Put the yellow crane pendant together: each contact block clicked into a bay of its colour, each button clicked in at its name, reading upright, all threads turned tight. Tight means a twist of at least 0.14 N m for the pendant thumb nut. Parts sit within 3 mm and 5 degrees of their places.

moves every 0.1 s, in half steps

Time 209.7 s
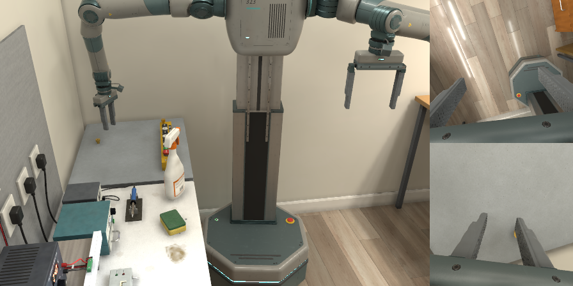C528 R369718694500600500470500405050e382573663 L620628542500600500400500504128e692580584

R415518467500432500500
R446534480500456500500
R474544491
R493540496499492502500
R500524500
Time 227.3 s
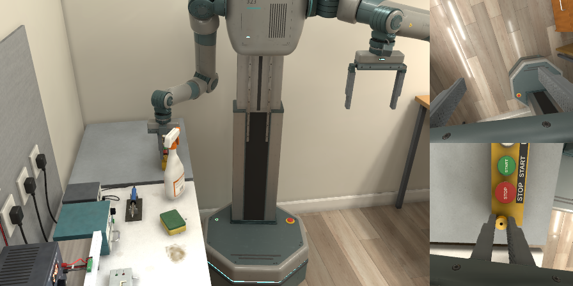C528 R446723627499600497600501501020e489661703 L621629542500600500400500504128e692579584

hold
R501500502500498500510
hold
hold
hold
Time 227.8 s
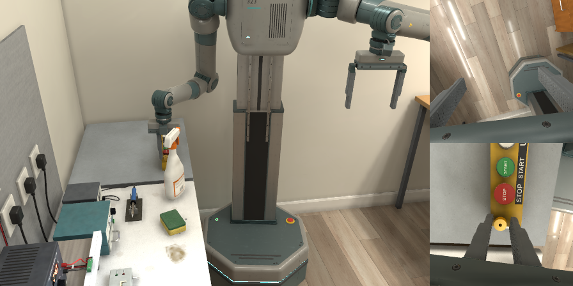C528 R446723628499600497600501501030e489661703 L621629542500600500400500504128e692579584

R498500499500492500500
R498500499501454502500e443486525
R496498501501412502500
R497498503501380504500e360452556
R499498502501368502500
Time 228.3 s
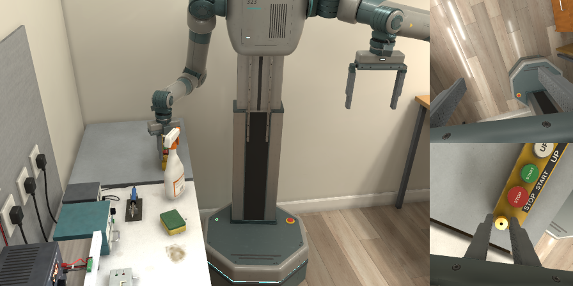C528 R446723627498600498586503550030e476657709 L621629542500600500400500504128e692580584

R501500502502364501500
R501500502502364501500e342432517
R501500502502366501500
R501500502501366502500
R501500502500366500500e350422473
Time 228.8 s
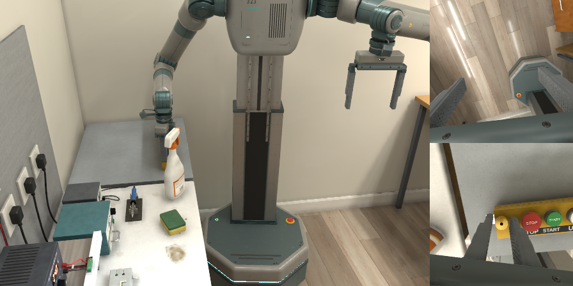C528 R446723627498600498503502600030e443643713 L621629542500600500400500504128e692579584

R501498502502366501500
R499498502502368501500
R501498502502368501500
R501498502502366501500
R501498502501366502500
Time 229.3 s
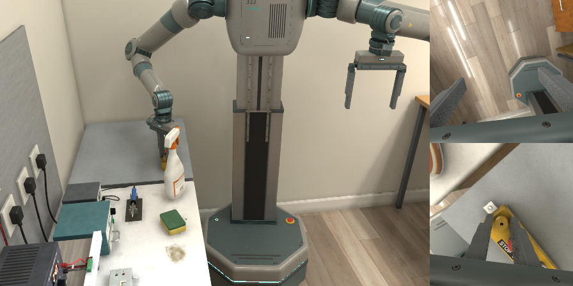C528 R446723627498600498417500556030e414627702 L621629542500600500400500504128e692580584

R501498502501366502500
R501498502502366501500
R501498502503366503500
R499498502503366503500
R501498502502368501500
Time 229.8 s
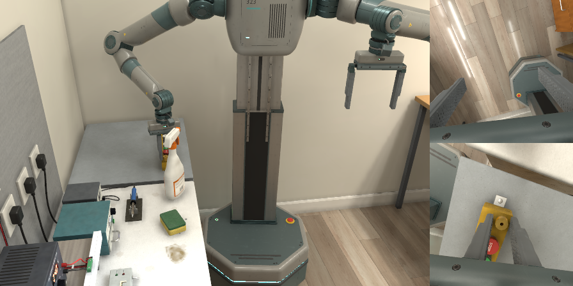C528 R446723627498600498409497460030e398613684 L620629542500600500400500504128e692580584

R501498502502368501500
R501498502501366502500
R499498502501366502500
R501498502501366502500
R501498502501366504500
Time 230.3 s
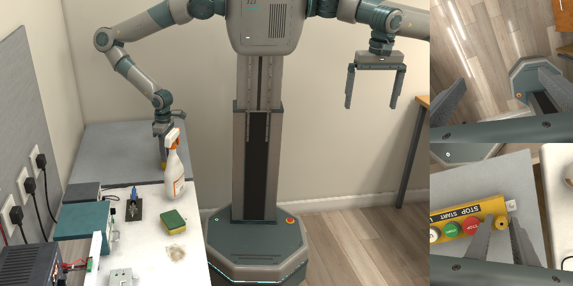C528 R446723627499600497485497401030e391606670 L620628542500600500400500504128e692580584

R501498502501366504500
R501498502501374504500
R501498502502410501500
R502500501500454500494
R501500502500486500500
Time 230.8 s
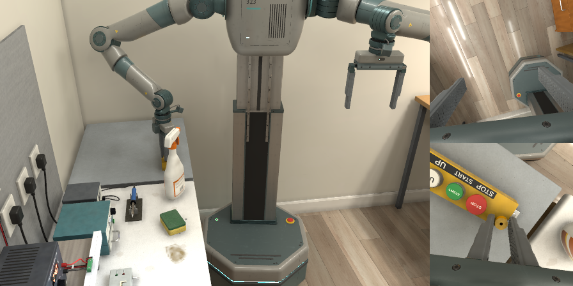C528 R446723627499600497552498414024e389604664 L620629542500600500400500504128e692580584

R501500504500498500494
hold
R501498502500500500494
hold
R501498502500508500494
R501498502500546500500
R501498502499588498500
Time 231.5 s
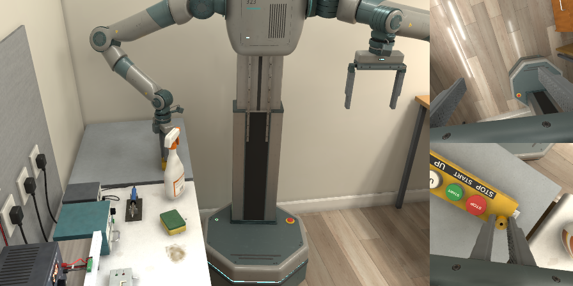C528 R446723627499600498546498411021e389604665 L620629542500600500400500504128e692580584

R501498502499620496500
R501498502497630497500e511516538
R501498502497634497500
R501498502497634497500
R501498502497634497500
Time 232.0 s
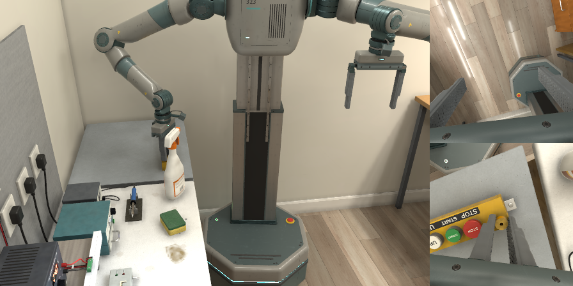C528 R446723627499600498455498411021e392607672 L620628542500600500400500504128e692579584

R501498502497634497500
R501498502499634498500e534538565
R501498502499634498500
R501498502499634496500
R501498502497634497500
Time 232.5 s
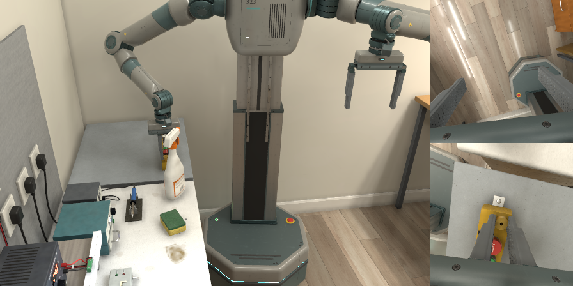C528 R446723627499600498401499490021e399615686 L620628542500600500400500504128e692579584

R501498502497634497500
R501498502497634497500
R501498502497634497500
R501500502497634497500
R501500502497634497500
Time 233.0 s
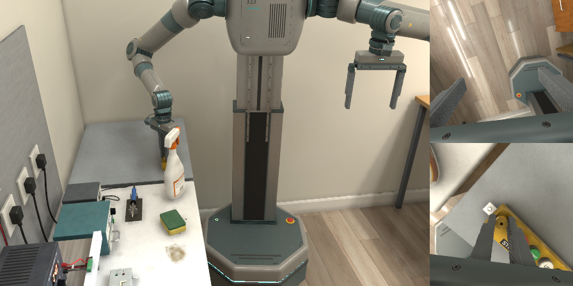C528 R446723627499600498438501579021e418629704 L621629542500600500400500504128e692579584

R501500502497634497500e629578556
R501500502497634497500
R501500502497634497500
R501500502497634497500e649574516
R501500502497634497500
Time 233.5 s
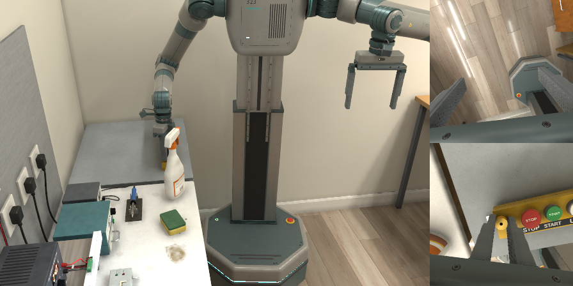C528 R446723628499600498534502594020e448646713 L621629542500600500400500504128e692580584

R501500502497634497500
R501500502497634497504e654562471
R501500502497634497500
R501500502498626499500e637548447
R501500502499588498500
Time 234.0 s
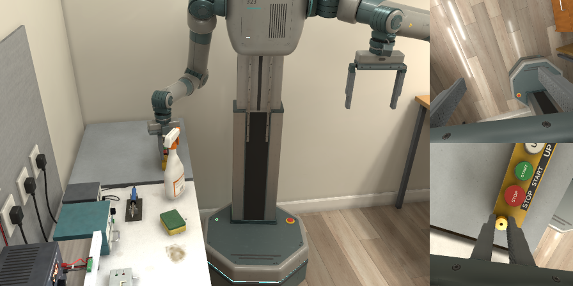C528 R446723628499600498598502522020e481659707 L621629542500600500400500504128e692580584

R501500502499546498500
hold
hold
hold
R501500502500498500510
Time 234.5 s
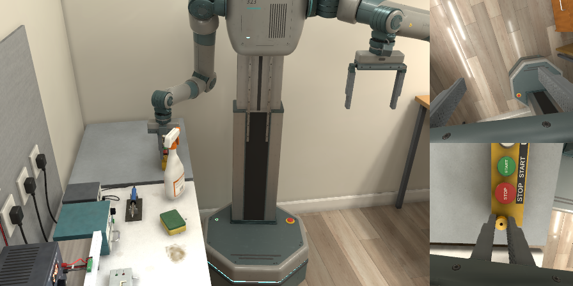C528 R446723628499600498600501501020e487661704 L621629542500600500400500504128e692580584

hold
hold
hold
R498500499500492500500
R498500499500456500500
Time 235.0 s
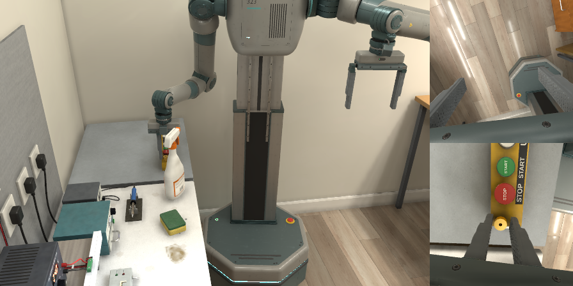C528 R446723628499600498600501502030e487661704 L621629542500600500400500504128e692580584

R498500501501416502500e408468540
R497498503501386502500
R499500502501376502500e357444545
R499500502501372502500
R501500502501372502500
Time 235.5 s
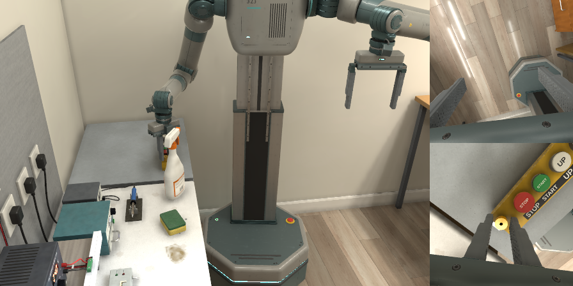C528 R446723628498600498571503571030e462652713 L621629542500600500400500504128e692579584

R501498502502372501500e351434503
R501498502502374501500
R501498502502374501500
R501500502502374501500e362426464
R501498502502374501500
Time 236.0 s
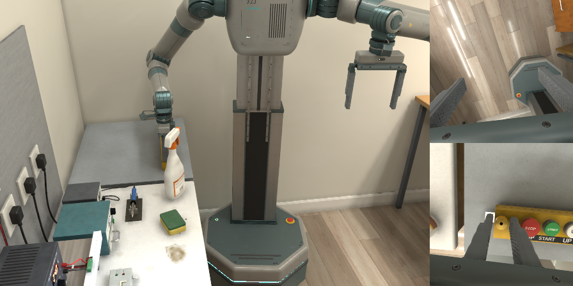C528 R446723627498600498483502598030e432637710 L621629542500600500400500504128e692580584

R501498502502374501500
R501498502502374499500
R501498502500374500500
R499498502501374502500
R501498502501374502500
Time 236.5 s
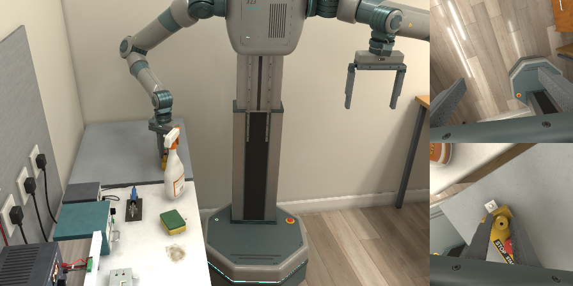C528 R446723628499600497410500543030e408622697 L620629542500600500400500504128e692579584

R501498502503374503500
R501498502503374503500
R501498502502374501500
R501498502502374501500
R499498502501374502500
